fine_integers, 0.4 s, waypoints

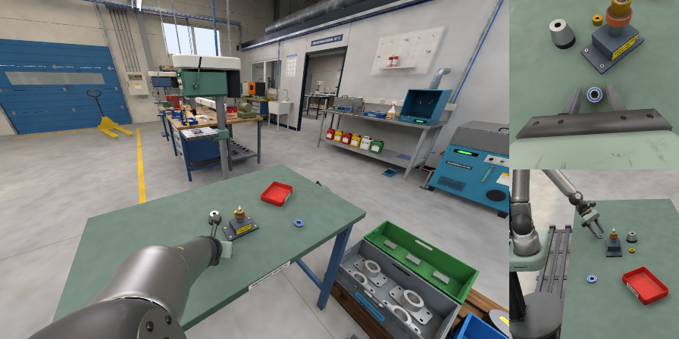R 454 -26 28, 55 -40 -73, -59 -81 0, 46. Camera 11 103 568, 76 -46 -45, -52 -85 0
45374,-2564,2765,26003,-8412,10188,4559

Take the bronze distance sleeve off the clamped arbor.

49769,-10637,10812,26009,-8435,10147,4559
